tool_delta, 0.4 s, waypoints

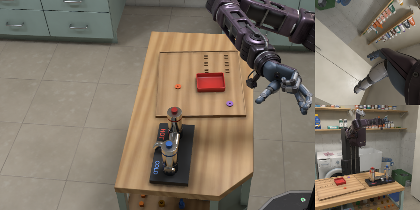R 230 761 728, -34 -6 -94, 94 -3 -34, 81, tips 13 -11 103, 20 89 104, 5 90 105, -8 34 56, -18 33 50. Base. Camera 1319, -4 72 70, 100 6 0

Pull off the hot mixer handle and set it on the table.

R662236419605561621500t500500500i500500500m500500500r500500500l500500500
